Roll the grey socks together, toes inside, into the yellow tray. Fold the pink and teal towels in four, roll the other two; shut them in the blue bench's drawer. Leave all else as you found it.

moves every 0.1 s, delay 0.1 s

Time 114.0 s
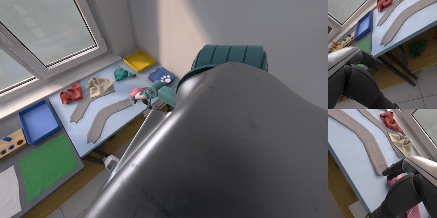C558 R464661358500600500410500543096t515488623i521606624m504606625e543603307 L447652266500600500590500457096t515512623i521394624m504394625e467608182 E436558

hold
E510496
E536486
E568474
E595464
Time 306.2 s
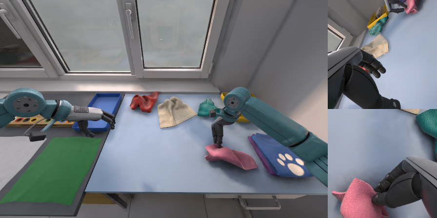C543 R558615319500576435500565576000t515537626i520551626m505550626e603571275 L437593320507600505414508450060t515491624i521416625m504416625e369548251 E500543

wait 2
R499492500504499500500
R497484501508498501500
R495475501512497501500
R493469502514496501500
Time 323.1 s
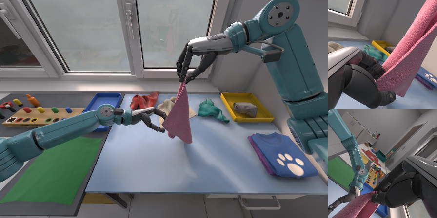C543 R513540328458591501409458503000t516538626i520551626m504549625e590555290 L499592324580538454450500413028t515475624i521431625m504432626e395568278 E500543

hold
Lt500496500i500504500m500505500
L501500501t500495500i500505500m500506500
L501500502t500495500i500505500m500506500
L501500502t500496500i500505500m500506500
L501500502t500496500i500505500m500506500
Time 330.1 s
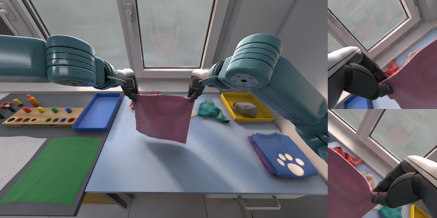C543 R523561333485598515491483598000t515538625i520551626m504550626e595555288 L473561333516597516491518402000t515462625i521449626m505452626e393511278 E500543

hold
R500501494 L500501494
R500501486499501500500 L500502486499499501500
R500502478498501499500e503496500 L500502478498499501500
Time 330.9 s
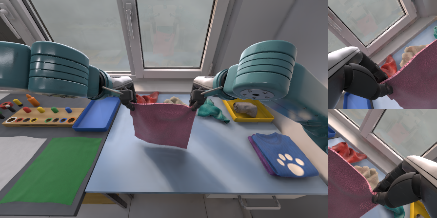C543 R523562321487598512492487599000t515538625i520551626m504550626e597551287 L473562321514598513493514401000t515462625i521449626m505452626e392508276 E500543

R500505470496500498500e506476499 L500505471496500501500
R500511473495500498500e506480498 L501510473495500501500
R500517480494500499500e505490497 L500517480494500501500
R500522497494500500500e504503497 L500523496494500501500
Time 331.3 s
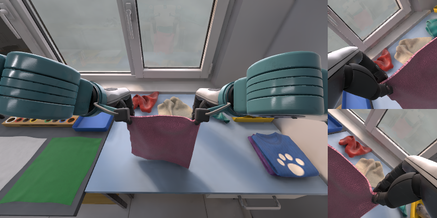C543 R523565308489599507493492599000t515538625i520551626m504550626e600541287 L473565308512599508493509401000t515462625i521449626m505452626e393506275 E500543

R500524512495500500500 L500524512495500501500
R500523521496500500500 L500523521
R500521524 L500521524498500500500
R500520525498500500500 L500520525497500500500
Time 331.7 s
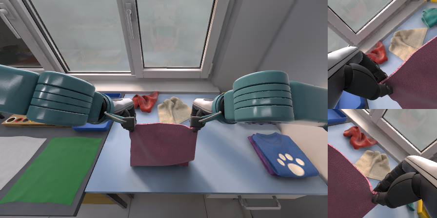C543 R523574310489599499493500600000t515538625i520551626m504550626e602544285 L472574311510599501493502400000t515462625i521449626m505452626e394511278 E500543

R500519525497500499500 L500519526497500500500
R500519526496500499500 L500518526496500500500e507509508
R500518526496500500500e494512501 L500518526496500500500e508507508
R500518526496500500500 L500518526496500500500
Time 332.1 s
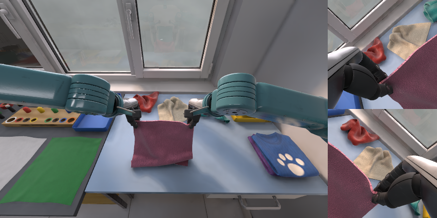C543 R523582320490599495493504600000t515538625i520551626m504550626e601548285 L473582320510599497493497400000t515462625i521449626m505452626e396516282 E500543

R500519526496500500500 L500519526496500500500
R499518527496500500500 L500518526496500500500
R500518526496500500500 L500518526496500500500
R500518526496500500500 L500518526496500500500
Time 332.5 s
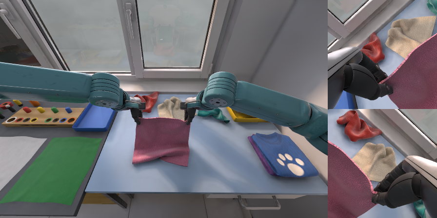C543 R523591332490599488493511599000t515538625i520551626m504550626e597553287 L473591332510599489493490401000t515462625i521449626m505452626e400521286 E500543

R500518527496500500500 L500517527496500500500
R500517527495500500500 L500517527495500500500e516509510
R500517527495501500500 L500517527495499500500
R500517527496501499500 L500517527496499501500
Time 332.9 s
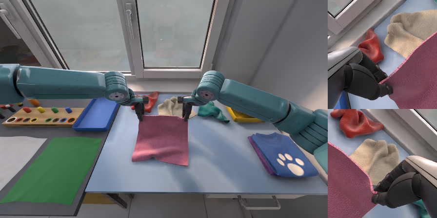C543 R523598343491598480492519598000t515538625i520551626m504550626e591555289 L472598343510598482493482402000t515462625i521449626m505452626e406526291 E500543

R500516526496500499500 L500516526496500501500
R500513521496500500500 L500513522496500500500
R500509515 L500509516497500500500
R500505508499500500500 L499505508
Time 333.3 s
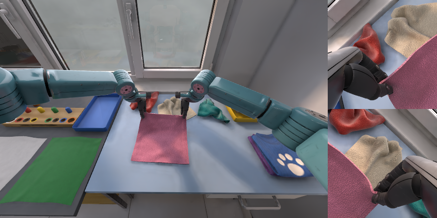C543 R523605353491596473493526596000t515538625i520551626m504550626e583556293 L472605353509596475493475403000t515462625i521449626m505452626e414532295 E500543

L500502502
R500500500501500500500
hold
R501500500
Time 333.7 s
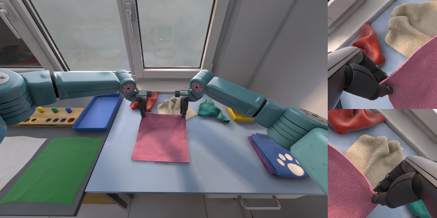C543 R523606355491596473493527596000t515538625i520551626m504550626e581557293 L472606355509596474493474404000t515462625i521449626m505452626e416534295 E500543

hold
R500498498501501500500 L499498498502500500500
R500496493503501500500e509497498 L498495495504501500500
R500494486506502500500 L496492490507502499500
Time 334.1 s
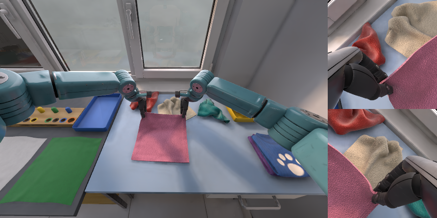C543 R523606355491596474493526596000t515538625i520551626m504550626e582557293 L472606355509596475493475403000t515462625i521449626m505452626e415533295 E500543

R499491480508503500500 L495489484510504499500
R499490476510503500500 L495488480513504499500e474486487
R499490474511503501500 L496491478513502498500e476489487
R500493474512502501500 L497494476513501498500
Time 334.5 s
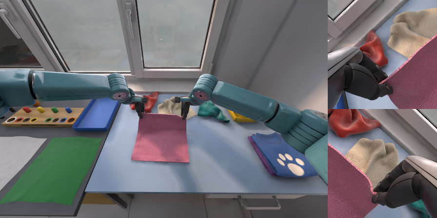C543 R523602348490598486497514599000t515538625i520551626m504550626e590557290 L470602350509599488489490401000t515462625i521449626m505452626e406529291 E500543

R499495474513501500500 L498497475513501499500
R498497474514500500500 L499498475513500498500
R498498474514500500500 L499499475513500498500
R499500474514500500500e510507490 L498501476514500498500
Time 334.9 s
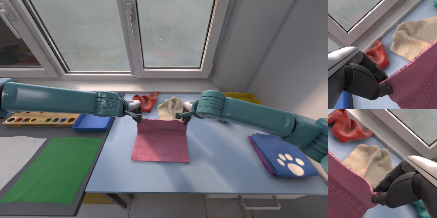C543 R522600338489599506499494600000t515538625i520551626m504550626e597559285 L470600340511599508488509401000t515462625i521449626m505452626e397529286 E500543

R499504475514500500500 L498506477514500499500
R499508475514500500500 L499509477514500499500
R499510476514500500500 L499510478513500498500e494521496
R498510476514499500500 L499510478513500498500e496520497
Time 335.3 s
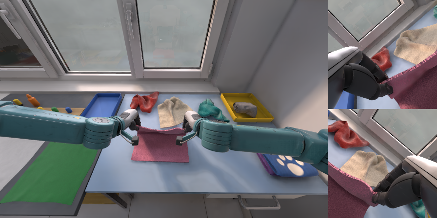C543 R522601328489596526499473596000t515538625i520551626m504550626e601564281 L469602331514595528488529405000t515462625i521449626m505452626e392538283 E500543

R498510476514500500500 L499510478514500498500
R499512477513500500500 L499512478513500499500
R499515478512500500500 L499515480511500499500
R499518480511500500500e497518489 L499517482510501499500
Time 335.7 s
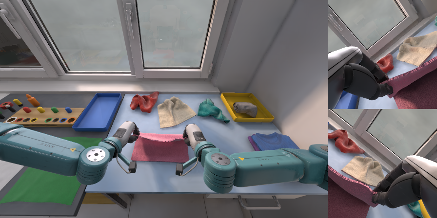C543 R521605318489589545499455589000t515538625i520551626m504550626e601573276 L469606322516588546489547413000t515462625i520449626m505452626e390547281 E500543

R498519481510500500500e496517490 L499519482509500499500e500532491
R499517484509500500500e496516490 L499517484508500499500e499532488
R499513487507500500500e497513492 L499513488506500499500e499526489
R500508492504500500500 L500508492504500499500e499515493
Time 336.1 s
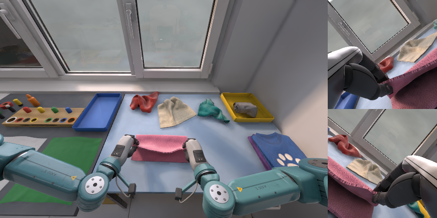C543 R521612311488581558499442581000t515538625i520551626m504550626e600580271 L468612315518581557490559420000t515462625i520450626m505452626e391560278 E500543

R500504497 L500503497502500500500
hold
L500500500
hold
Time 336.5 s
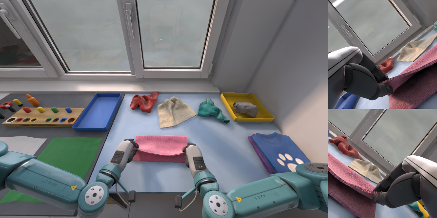C543 R521614309488579560499439579000t515538625i520551626m504550626e599582270 L468614313518578560490562422000t515462625i520450626m505452626e391564276 E500543

hold
R500501498 L500502498
R500503497501500500500 L500504497
R500505495 L499505495501500500500
R500507493 L499506494
R500507493501500500500 L499507493
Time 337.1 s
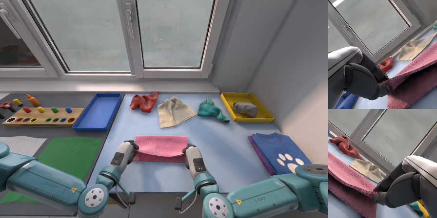C543 R521616308488578561499439579000t515538625i520551626m504550626e599583269 L468616312518578560490562422000t515462625i520450626m505452626e391565275 E500543

R500507493 L500507493501500499500e499510493
R500506494 L500506494e497510491
R500504496 L499504496e497508492
R500502498 L499502498
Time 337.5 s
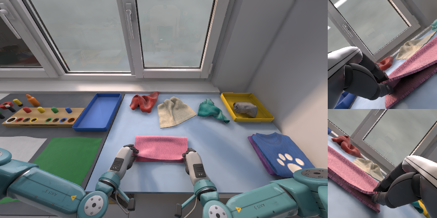C543 R521618305488578562499438578000t515538625i520551626m504550626e598585267 L468618309518577561491563423000t515462625i520450626m505452626e390569273 E500543

hold
hold
R500499498t501517494 L500500498
R501499497t501511496i500494498m500499498 L499499497t501489496i500505498m499500498
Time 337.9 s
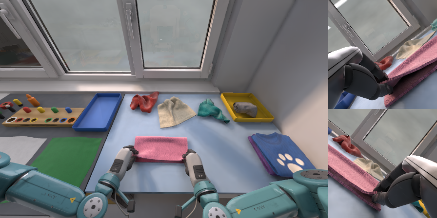C543 R521619304488578562499438578000t515538625i520551626m504550626e598586267 L468619308518577561491563423000t515462625i520450626m505452626e390570272 E500543

R501499496t500500498i501507501m500508499 L499498496t500500498i501493501m499490500
R501498496t500492499i501511500m500510499 L499498496t500507499i501487501m499486500
R500498496t500491499i500514500m500513500 L500498495t500509500i500488499m500487500
R500499495i500511499 L500498495i500491499m500491500
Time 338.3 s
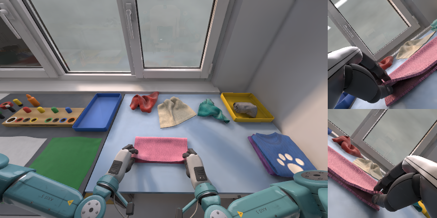C543 R521618303488578562499438578008t515535624i521558626m504558625e599586266 L467618307518577561491563423009t515465624i521441626m504441625e389570271 E500543

R500499495i500504499 L499498496t500504500i500496499m500496500
R500498496m500501500 L499499496t500501500i500499500
R500498496 L500499496
R500499496i500499500 L500499496
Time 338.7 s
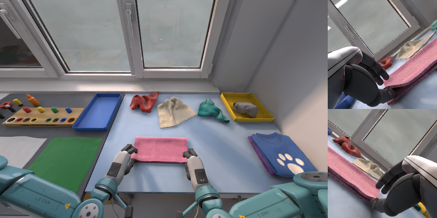C543 R521617301488578562499438578021t515529624i521565625m504565625e599586266 L467618305518577561491563423020t515471624i521435625m504436625e389570270 E500543

R500499496 L500498496
R500499496 L499499496e498503495
R500499497 L499499497e498503495
hold
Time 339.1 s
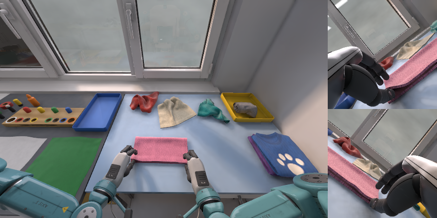C543 R521617299488578562499438578021t515529624i521564625m504565625e598587265 L467617303518577561491563423020t515471624i521436625m504436625e388571269 E500543

L500500500
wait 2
R503499498 L497499498
R506498495e505497499 L493498496
R508498493e506496499 L492498494
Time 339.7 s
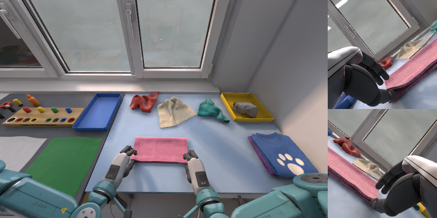C543 R522617298488578562499438578021t515529624i521564625m504565625e599587265 L466617303518577561491563423020t515471624i521436625m504436625e388571268 E500543

R507498494 L492498495e491499490
R505498497 L495499497e493500491
R502499499 L498499499
hold
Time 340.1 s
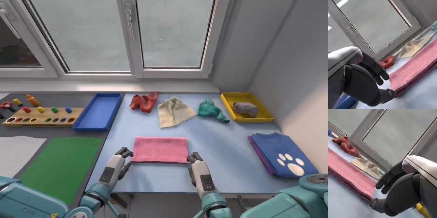C543 R524616296488578562499438578021t515529624i521564625m504565625e601586264 L463616301518577561491563423020t515471624i521436625m504436625e384571265 E500543

hold
hold
R499498500e503504489 L500498500e497503491
R499492499501500500500e507507469 L500491499e491506473
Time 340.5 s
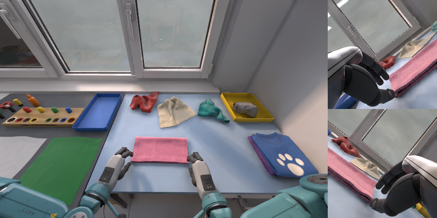C543 R524616296488578562499438578021t515529624i521564625m504565625e601586264 L463616301518577561491563423020t515471624i521436625m504436625e384571265 E500543

R500483499e509503455 L500483499501500500500e490503459
R501476499e507496452 L500476499e492497457
R501472500e503493454 L499472500e495493461
R501474500e500491461 L499474500e497491468
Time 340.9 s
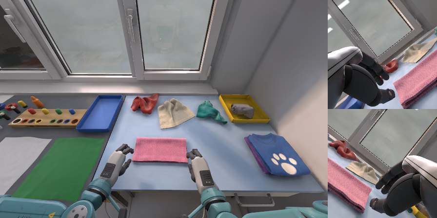C543 R524615300489578562499437578021t515529624i521564625m504565625e604594252 L464615304518577561491564423020t515471624i521436625m504436625e381578255 E500543

R500478500e498489469 L500478500e500489475
R500480500e496488473 L500480500e502489477
R500480500e495488473 L500480500e503489477
R500480500e493488471 L500481500e504490476
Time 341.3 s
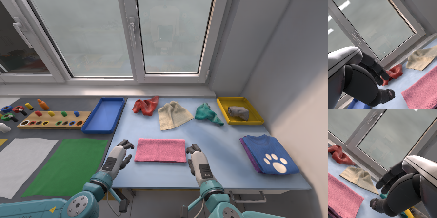C543 R524614304489578562499437578021t515529624i521564625m504565625e603598242 L463614309518577561491564423020t515471624i521436625m504436625e380583247 E500543

R500481500e490489467 L500481500e506492474
R500486500e487491464 L500485500e508495471
R500493500e485497464 Le510503471
Re489502475 L500499500500500500500e507506480
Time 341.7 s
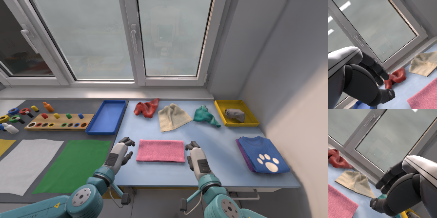C543 R524616308488578562499437578021t515529624i521564625m504565625e599603233 L463616313518577561491564423020t515471624i521436625m504436625e383589240 E500543

Le503505492
L500499501500500500500
R500499500
hold
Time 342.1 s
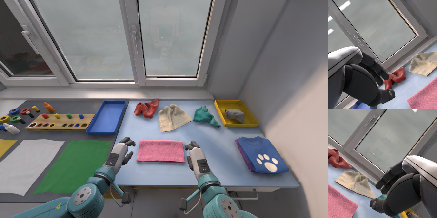C543 R524617308488578562499437578021t515529624i521564625m504565625e596604226 L463617313518577561491563423020t515471624i521436625m504436625e385591235 E500543

B499502500
B496512501
B492526501
B490536501
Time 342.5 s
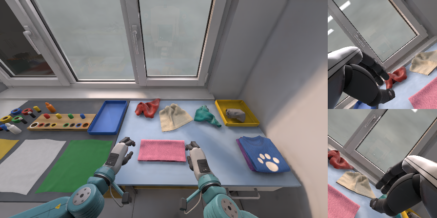C543 R524617308488577562499437578021t515529624i521564625m504565625e597604227 L463617313518577561490563423020t515471624i521436625m504436625e385591235 E500543

B490536501
B493526501
hold
hold
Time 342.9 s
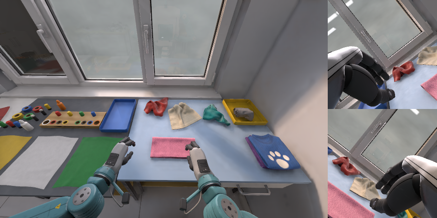C543 R525617308489577562499437578021t515529624i521564625m504565625e598604227 L464617313519577561491563423020t515471624i521436625m504436625e386591236 E500543

hold
hold
hold
hold
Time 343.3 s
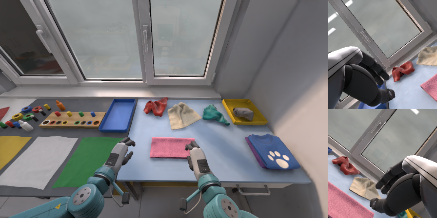C543 R525617308488577562499437578021t515529624i521564625m504565625e596604227 L463617313518577561491563423020t515471624i521436625m504436625e385591235 E500543

hold
E487507
E463521
E437536
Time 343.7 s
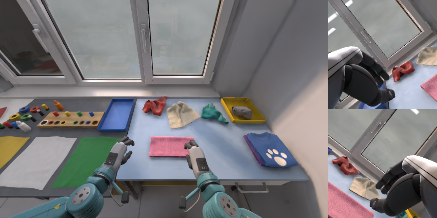C543 R522616309487577562497437578021t515529624i521564625m504565625e596604230 L461616312517577562493563423020t515471624i521436625m504436625e385590232 E498544

E425543
E436537
hold
hold
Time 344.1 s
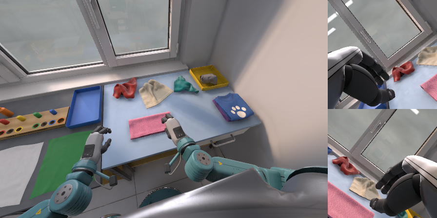C553 R498613315470577556475437574021t515529624i521564625m504565625e592600260 L439613300498577564515563424020t515471624i521436625m504436625e388587202 E482553

hold
hold
hold
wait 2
R509501501t500496500i500504500m500504500
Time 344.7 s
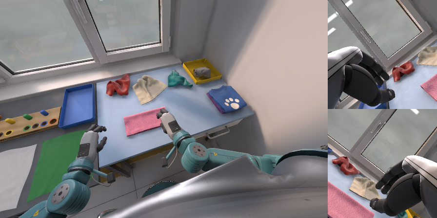C554 R495613315468577554472437573021t515529624i521564625m504565625e591600263 L436613299496577564518563425020t515471624i521436625m504436625e389587199 E480554

R519503502501501499500
R530505504501502498500
R537506505501502498500
R542506505501503498500e536472501
